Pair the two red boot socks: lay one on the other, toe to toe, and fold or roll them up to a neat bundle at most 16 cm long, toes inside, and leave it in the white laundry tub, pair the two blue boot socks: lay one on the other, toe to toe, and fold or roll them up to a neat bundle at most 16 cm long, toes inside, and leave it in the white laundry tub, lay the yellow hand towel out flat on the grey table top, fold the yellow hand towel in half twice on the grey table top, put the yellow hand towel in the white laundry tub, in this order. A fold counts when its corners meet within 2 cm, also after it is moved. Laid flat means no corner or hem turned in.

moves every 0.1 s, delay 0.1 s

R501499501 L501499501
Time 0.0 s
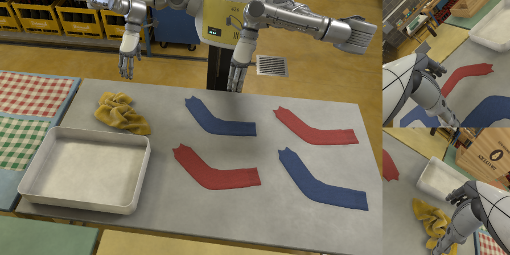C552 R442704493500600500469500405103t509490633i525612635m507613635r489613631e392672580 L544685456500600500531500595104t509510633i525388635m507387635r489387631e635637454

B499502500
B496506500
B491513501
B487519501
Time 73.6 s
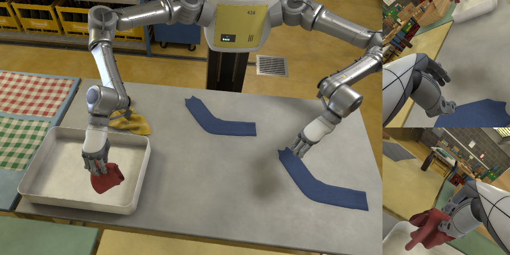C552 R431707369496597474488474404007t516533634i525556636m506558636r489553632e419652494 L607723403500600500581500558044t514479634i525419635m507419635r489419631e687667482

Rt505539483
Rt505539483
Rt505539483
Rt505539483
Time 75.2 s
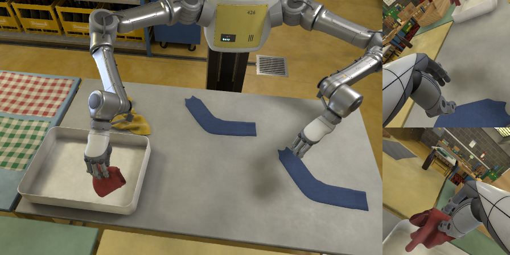C552 R431715367496597475488474404007t516534634i525556636m506558636r489553632e421657491 L607723403500600500581500558044t514479634i525419635m507419635r489419631e687667482

R504543492t505539483
R503544494500500499500t505539483
R503541501501500500500t505539483
R504538509501500500500t505539483
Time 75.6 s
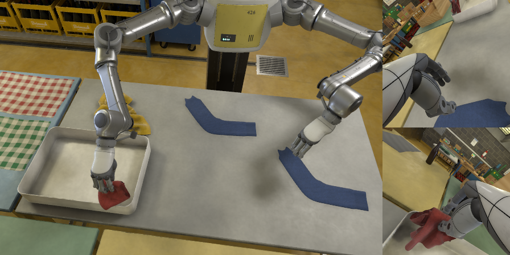C552 R432732364497597475488475404007t516533634i525556636m506558636r489553632e423665487 L607723403500600500581500558044t514479634i525419635m507419635r489419631e687667482

R504532518503500500500t505539483
R504528524504500499500t505539483
R503524524506500499500t505539483
R502524522507500499500t505539483e500500499
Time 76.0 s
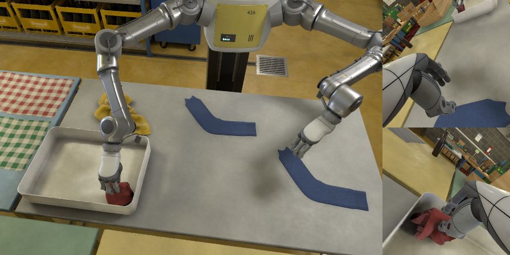C552 R434746372497598480488480403007t516533635i525556636m506558636r489553632e422673489 L607723403500600500581500558044t514479634i525419635m507419635r489419631e687667482

R503524519507500499500t505539483
R503522516507501499500t505539483
R503517513506500499500t505539483
R502510509505500500500t505539483
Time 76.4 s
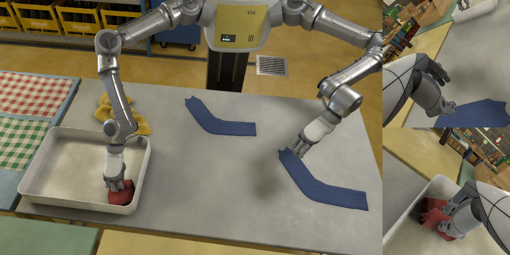C552 R435757380499600491488491401007t516533635i525555636m506558636r489553632e421674490 L607723403500600500581500558044t514479634i525419635m507419635r489419631e687667482

R501505506t505540483
R501502503501500500500t505540483
Rt505540483
Rt505540483m499487494
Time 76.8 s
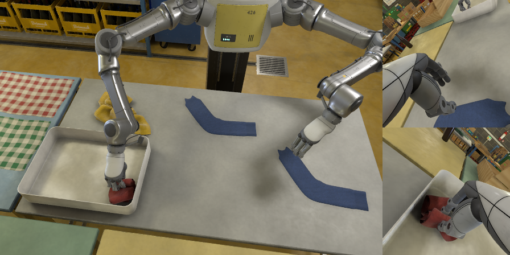C552 R435758381499600493488493401007t516533635i525555636m506557636r489553632e421673490 L607723403499600500581500558044t514479634i525419635m507419635r489419631e687667482

Rt505540483
Rt505540483
Rt505539483r500499500
Rt503526490i498490495m502497497r500508501
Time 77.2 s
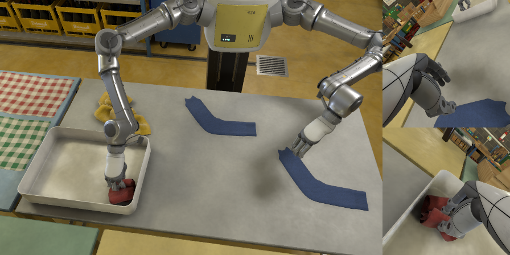C552 R435758381499600493488493401007t516533635i525555636m505557636r489553632e421673490 L607723403500600500581500558044t514479634i525419635m507419635r489419631e687667482

Rt500503497i500511500m502512499r500521501
Rt498488500i501522500m501518500r500525501
Rt497484500i500524499m500521499r500515499
Rt497484500i498521498m500518499r500509498
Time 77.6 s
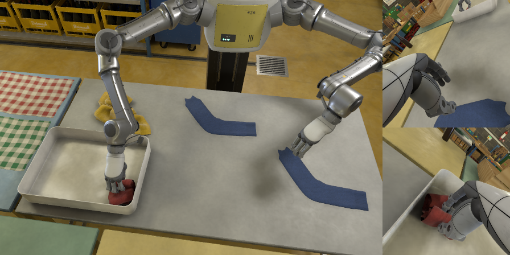C552 R435758381499600493488493401034t514524634i526575636m506575635r488577633e421673490 L607723403500600500581500558044t514479634i525419635m507419635r489419631e687667482

Rt499494499i497515498m500513499r500506499
Rt500499500m500508500
R501497501t500502501m500504501r500502500
R501488500i500500501m500501501
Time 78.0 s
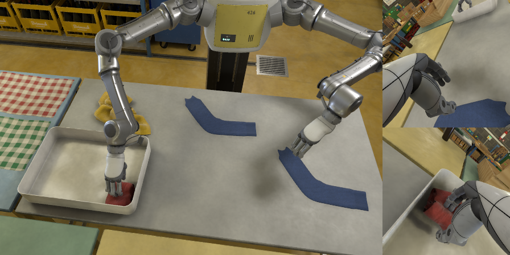C552 R435758381499600493488493401054t513518634i523589634m506588634r488582632e421673490 L607723403500600500581500558044t514479634i525419635m507419635r489419631e687667482

R500476499t500502500i501498501m500499501
R500464499i501494501m500496500
R501456500i501494501m500495501
R501453503501500500500i501495501m500495500e500470501
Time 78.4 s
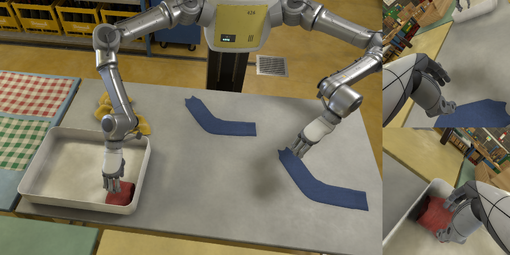C552 R435747380499600493488493401049t514520634i524585635m506586635r488582631e420668491 L607723403500600501581500558044t514479634i525419635m507419635r489419631e687667482

R501453508502500500500
R503454517503500499500
R504459524505500499500
R503468523505500500500
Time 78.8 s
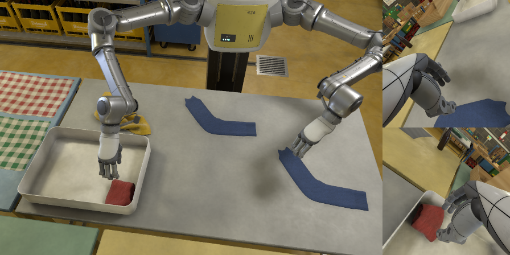C552 R436728385499600496488496401045t514520634i525582636m506582635r488582631e418655495 L607723403500600501581500558044t514479634i525419635m507419635r489419631e687667482

R503479517
R502490509502500500500
hold
hold
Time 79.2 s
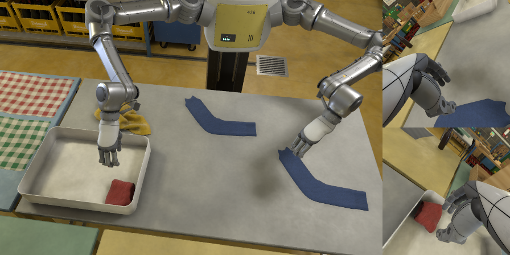C552 R436721391499600500488500401045t514520634i525581636m506582635r488582631e416649501 L607723403500600501581500558044t514479634i525419635m507419635r489419631e687667482

hold
hold
B499504498
B496511495
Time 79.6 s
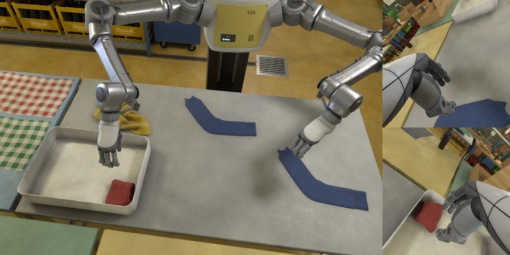C552 R436721391499600500488500401045t514520634i525581636m506582635r488582631e416649500 L607723403500600500581500558044t514479634i525419635m507419635r489419631e687667482

B493518492
B491525490
B489532488
B487539484
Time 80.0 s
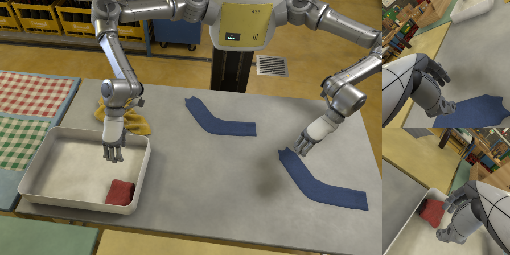C552 R440721397499600500485500401045t514520634i525581636m506582635r488582631e421649506 L611723405500600500583500556044t514479634i525419635m507419635r489419631e692667482

B485545481
B483551479
B481555478
B480559476
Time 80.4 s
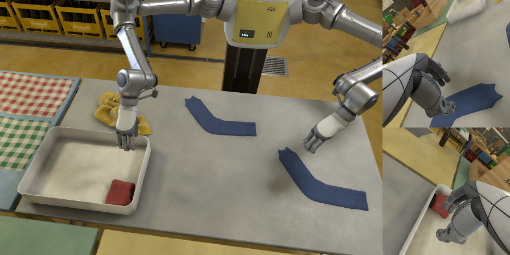C552 R450721410499600500480500402045t514520634i525581636m506582635r488582631e437649519 L621723408500600501586500551044t514479634i525419635m507419635r489419631e706667481

B479563474
B479566473
B478568472
B477569472
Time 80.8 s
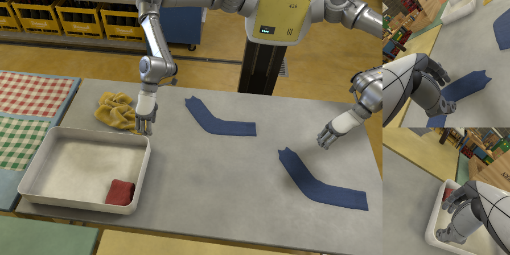C552 R468721430499600500471500404045t514520634i525581636m506582635r488582631e467649541 L638723413500600501590500544044t514479634i525419635m507419635r489419631e730667477

B477570472
B477569472
B478568472
B478566473
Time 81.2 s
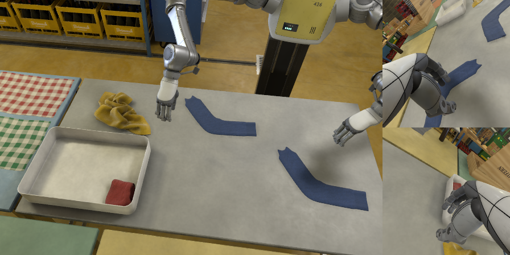C552 R484721445499600500464500407045t514520634i525581636m506582635r488582631e488649554 L653723415500600501593500537044t514479634i525419635m507419635r489419631e747667474

B479563474
B480560475
B482556477
B483551479
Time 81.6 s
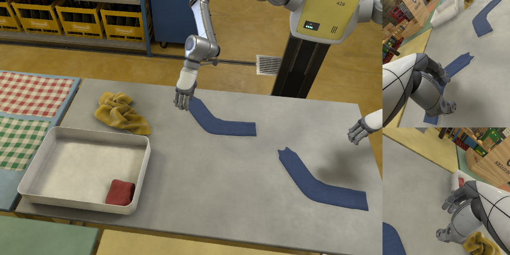C552 R504721460499600500456500410045t514520634i525581636m506582635r488582631e520649571 L669723417500600501596500529044t514479634i525419635m507419635r489419631e770667466

B485546481
B487540484
B489533487
B490526489
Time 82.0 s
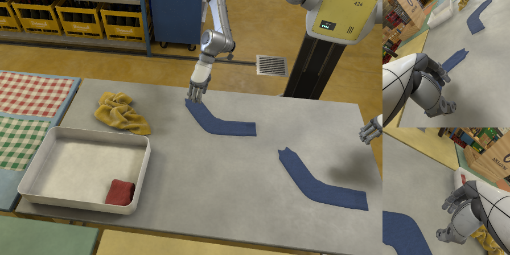C552 R515721468499600500452500412045t514520634i525581636m506582635r488582631e534649576 L678723417500600501597500525044t514479634i525419635m507419635r489419631e780667462

B493519492
B496512495
hold
hold
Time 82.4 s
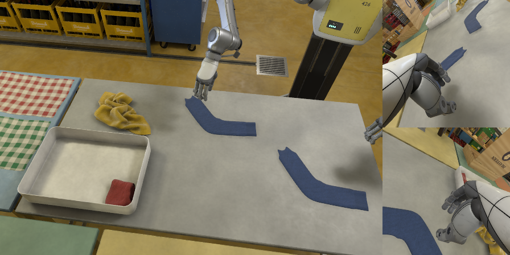C552 R520721471499600500451500413045t514520634i525581636m506582635r488582631e543649580 L682723417500600501597500522044t514479634i525419635m507419635r489419631e786667459

hold
hold
hold
hold
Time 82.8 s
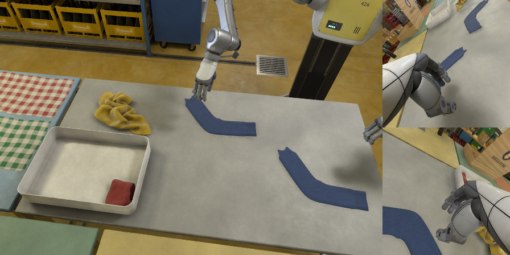C552 R519721471499600500451500413045t514520634i525581636m506582635r488582631e543649580 L681723417500600501597500522044t514479634i525419635m507419635r489419631e786667459

hold
hold
hold
hold
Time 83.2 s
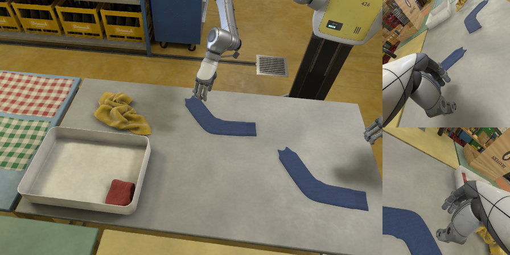C552 R520721471499600500451500413045t514520634i525581636m506582635r488582631e543649580 L682723417500600501597500523044t514479634i525419635m507419635r489419631e786667459

hold
R514500494500502500500i500499500r500498500 L495506485500489500500t500499500r500501500
R528503487500504500500t500505499i500496499m500499500 L489514467500478500500t500494500i500503500m500502500
R541506479500506500500t500501500i500498500 L484521453500469500500t500499500i500501500m500501500
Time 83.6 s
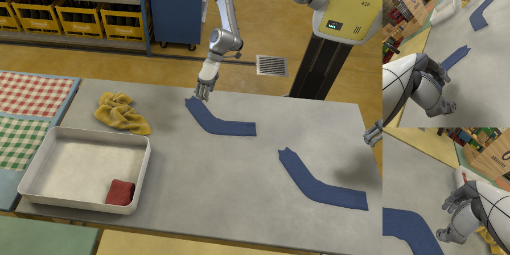C552 R523721470500600500449500414044t514521634i525581636m506582635r488581631e543649579 L680724413500600501595500533043t514479634i524419635m507419635r489419631e785668459

R551507474500507500500t500502500i500498500 L482523446499464500500t500498500i500501500m500501500
R556506472500508500500t500499500i500501500m500499500e507508462 L481525443499462500500t500502500
R556506472500508500500e510507458 L481523445498463501500
R556507473500508500500t500499500e513508455 L484520453498467500500
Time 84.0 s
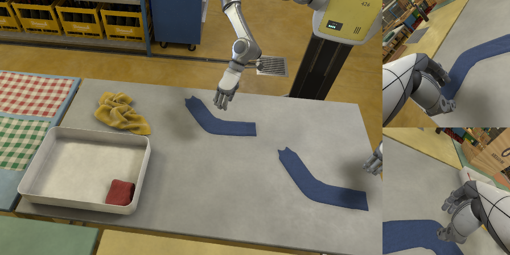C552 R544724459499600500440500420041t514522634i525579635m506580635r488580631e545653568 L672735390500600502567498575040t514477634i524421635m507420635r489420631e769677454

R556507473500508500500e516510453 L488515463498474500500
R555507472500508500500e520512450 L493507479498485500500
R556508473500508500500e524513449
R556509473500508500500e529513448 L501499500498499500500
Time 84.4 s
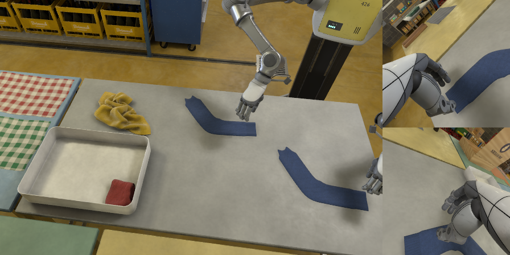C552 R567728447500600501430500428042t514522634i525580635m506580635r488580631e551656550 L668740376499600502541499591041t514478634i524421635m507420635r489420631e752683452

R556510473500508500500e532513450
R554512473500508500500e537515450
R554514473500508500500e539516453
R554516474500508501500e544517454
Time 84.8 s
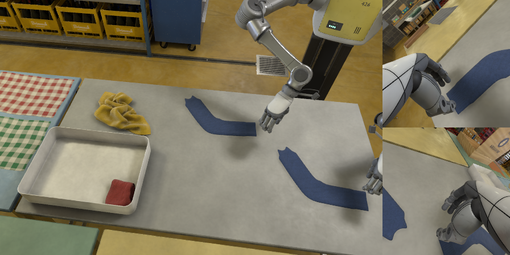C552 R591733435500600501422500437042t514522634i525580635m506580635r488580631e564661529 L668740376499600500541500591041t514478634i524421635m507420635r489420631e752683452

R552515475499508501500e547518458
R542512481499506500500e539515469
R528507487499504500500
R513504495
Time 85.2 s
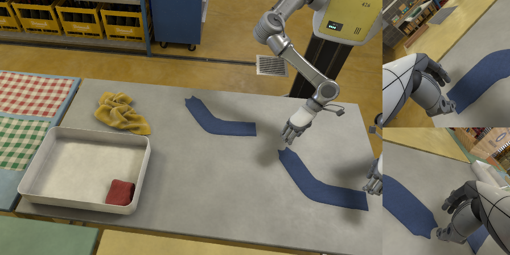C552 R612740424499600501416500446042t514522634i525580635m506580635r488580631e584668511 L668740376499600500541500591041t514478634i524421635m507420635r489420631e752683452

R504501500
hold
hold
hold
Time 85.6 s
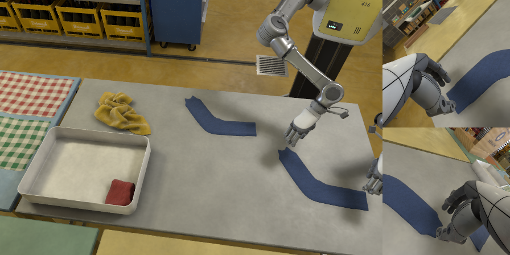C552 R613740424499600500416500446042t514522634i525580635m506580635r488580631e585668511 L668740376499600500541500591041t514478634i524421635m507420635r489420631e752683452

hold
R498499501
L499498502
hold
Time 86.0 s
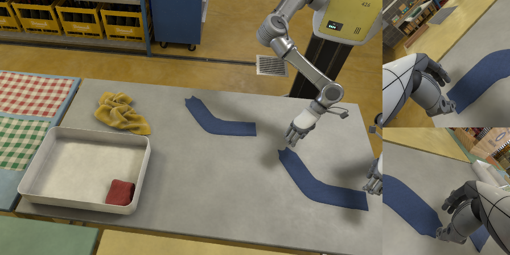C552 R613740424499600500416500446042t514522634i525580635m506580635r488580631e585668511 L668740376499600500541500591041t514478634i524421635m507420635r489420631e752683452

hold
hold
R501509500 L501509501
R503521498500499501500 L503521501499499501500
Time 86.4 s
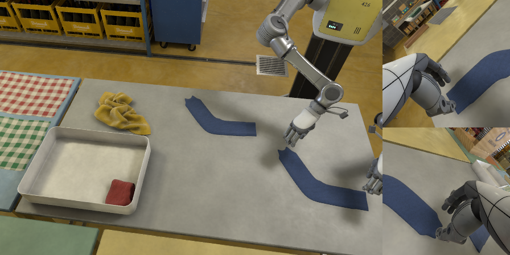C552 R612741424499600500416500446042t514522634i525580635m506580635r488580631e585668511 L668740376499600500541500591041t514478634i524421635m507420635r489420631e752683452

R505533496499499502500 L504533501498499501500
R505539495498499502500 L505539501497500501500
R504536497e514524495 L504537502e495521505
R502529500499499501500 L502529502
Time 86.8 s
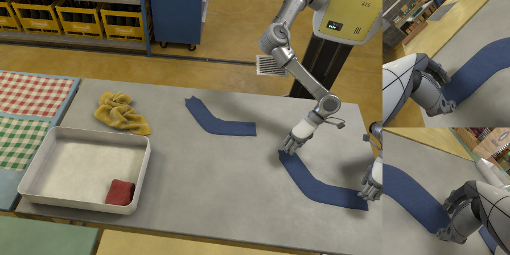C552 R615757421497600499416497445042t514522634i525580635m506580635r488580631e591679509 L670757376498600497540503592041t514478634i524421635m507420635r489420631e752693454

R501519502 L500518502
R500511502 L500511502
R499505501
hold
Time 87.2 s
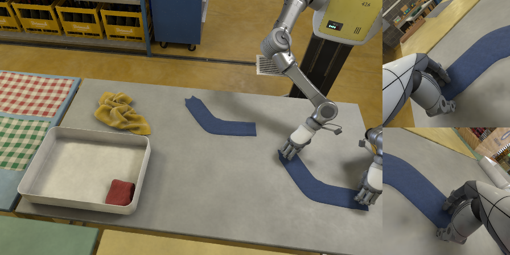C552 R615762421496600499417496445042t514522634i525580635m506580635r488580631e592683508 L670762376498600497540503591041t514478634i524421635m507421635r489420631e751696455

L500501501500499500500
hold
Lt500500501
Rt500501500i500499500m500499500r500498500 Li500501500m500501500r500502500
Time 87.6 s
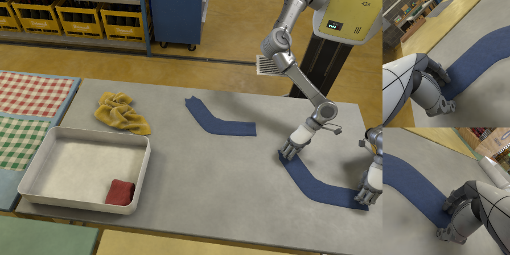C552 R615762421497600499417496445042t514522634i525580635m506580635r488580631e592683508 L670762376498600497539503592041t514478634i524421635m507421635r489420631e751696455

Rt501504500i500496500m500495500r500495500 Lt501496500i500504500m500505500r500505500
Ri500496500r500495500 Lt501495500i500504500
Ri500496500m500495500r500495500 Lt501494500i500504500m500505500r499505500
Rt501504500i500496500m500495500r500495500 Li500504500m500505500r499505500
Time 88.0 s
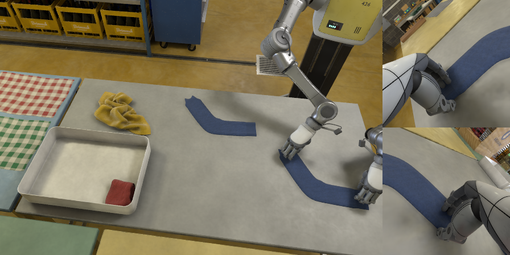C552 R615762421497600499417497445036t514523634i525576635m506576635r488575631e592683508 L670762376498600497539503592035t514476634i524424635m507425635r489424631e751696455

Ri500496500m500495500r500495500 Lt501494500i500504500m500505500r500505500
Rt501504500i500496500m500495500r500495500 L499501501t501494500i500504500m500505500r500505500
Rt501505500i500496500m500495500r500495500 Lt501494500i500504500m500505500r500505500
Rt501505500i500496500m500495500r500495500 Lt501494500i500504500m500505500r500505500
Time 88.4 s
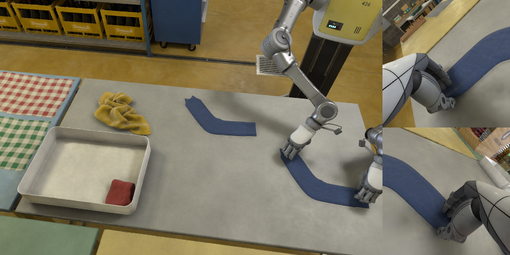C552 R615762421497600499417497445029t514524634i525571635m506569635r489569631e592683508 L670762376498600497539503592025t515472635i524429635m507431635r489431631e751696455

Rt501506500i500496500m500495500r500495500 Lt501493499i500504500m500505500r500505500
Rt501506500i500496500m500495500r500494500 Lt501493499i500504500m500505500r500505500
Rt501506500i500496500m500495500r500494500 Lt501494500i500504500m500505500r500505500
Rt501507500i500496500m500495500r500494500 Li500504500m500505500r500505500
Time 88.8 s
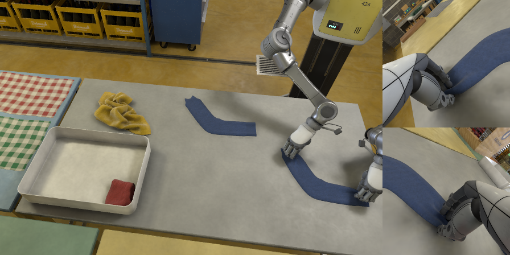C552 R615762421497600499417497445019t515528635i525566635m506563635r489562632e592683508 L670762376498600497539503592012t516465634i524435635m507437635r488437631e751696455

Rt501507500i500496500m500495500r500494500 Lt501496500i500504500m500505500r500505500
R499502502t501507500i500496500m500495500r500494500 Lt501494500i500504500m500505500r500505500
Rt501507500i500496500m500495500r500494500 Lt501494500i500504500m500505500r500505500
Rt501508499i500496500m500495500 Lt501494500i501504500m500505500r500506500
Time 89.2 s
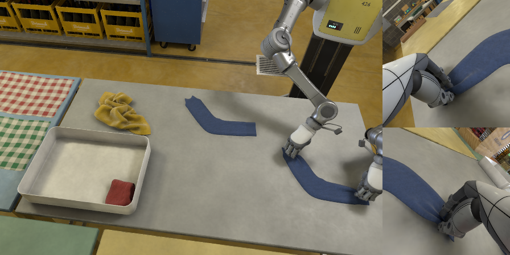C552 R615762421497600499417496445006t516535635i525560635m506556636r489553632e592683508 L670762376498600497539504592002t517460635i524441635m507444636r489445632e751696455

Rt501508499i500495500m500495500 Lt501493499i500505500m500506499
Rt501507500i500495500m500496500 Lt501493499i500505500m500502499
Rt501507500i500495500 Lt501496499i500506499
Rt501505498i500498499 Lt502488497i499505498m499505498
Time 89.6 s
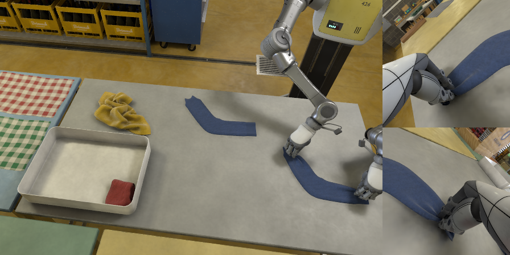C552 R615762421496600498417496445000t516539636i525556636m507553636r489551632e592683508 L670762376498600497539504592000t517460636i525443636m507444636r489449632e751696455

Rt502519493i497490496m499494497 Lt503475490i497512494m499509496
Rt504532487i496484493m499490495 Lt505463483i495518491m498513494
R500502502t506542480i495481490m499488493 Lt505460480i495521490m498514493
Rt506541480i495482491 Lt505461480
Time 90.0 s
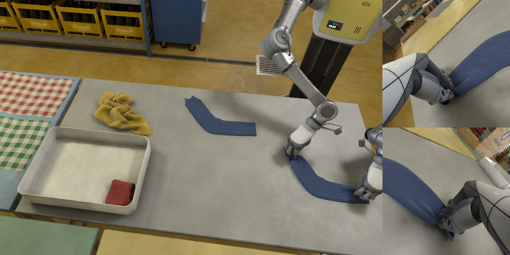C552 R615762421496600499417496445000t517539636i526551635m506552636r489551632e592683508 L670762376498600497539504592000t517457635i525443636m503447635r489449631e751696455

Rt505541480 Lt505461481
Rt505540481 Lt505462481
Rt505540481 Lt505462481
Rt505539481 Lt505463481
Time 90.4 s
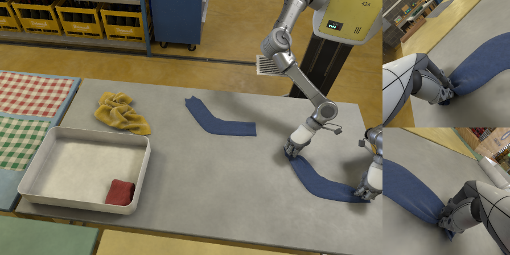C552 R615762421496600499417496445000t517541635i524553635m506552636r489551632e592683508 L670762376498600497539504592000t517456635i524442636m502448635r488451631e751696455

R499500501t505539480 L500500501t505463481
R498493501t505539480 L500492500t505463481
R498482500t505539480 L499482499500500500500t505463481
R497468498499500500500t505539480e497481498 L497468498t505463481
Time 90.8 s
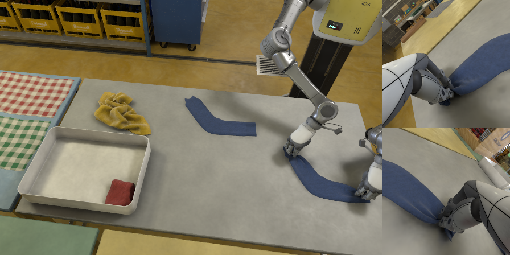C552 R614761421496600499417496445000t517541635i524553635m506552636r489551632e592682508 L670761375498600497539503592000t517456635i524442636m502448635r488451631e751696455

R496458497498500500500t505539480i495480490e496475498 L496457497499500501500t505463481
R493451495497500501500t505539480 L494450495498500503500t505463481
R491448492497500502500t505539481 L492448493497500503500t505463481
R491447490497500503500t505539481 L491447491496500503500t505463481e492475494
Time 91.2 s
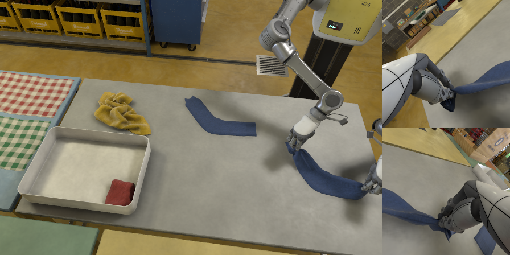C552 R612743418495600495417494445000t517541635i525553635m506553636r489551632e589673509 L668743373495600495539507592000t517456635i524442636m502448635r488451631e752688453

R491449491496500504500t505539481 L490448491496500503500t505463481
R493459493496500503500t505539481e502479499 L492458493497500503500t505463481
R494471496t505539481 L495470496498500502500t505463481
R497485498499500501500t505539481 L498485498t505463481
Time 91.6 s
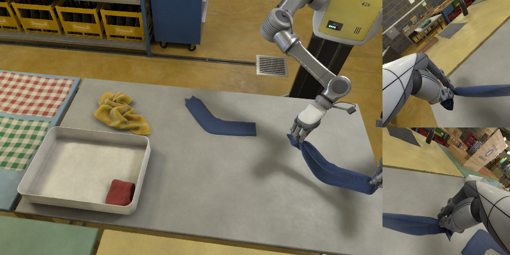C552 R609723414491599490417487445000t517541635i526554636m506553636r489551632e588660509 L664723369491599490539513591000t517456635i524442636m502448635r488451631e751677451

R499494500t505539481 Lt505463481
Rt505538480 Lt505463481
Rt505538480 L500499502t505463481
Rt505538480 Lt505463481
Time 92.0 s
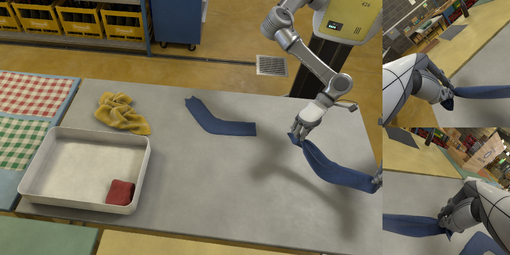C552 R608721413490599490417487445000t517541635i526554636m506553636r489551632e588659509 L663721368490599490539513591000t517456635i524442636m502448635r488451631e750677451

Rt505538481 Lt505463481
Rt505538481 Lt505463481
Rt505538481 L500499502t505463481
Rt505538481 Lt505463481
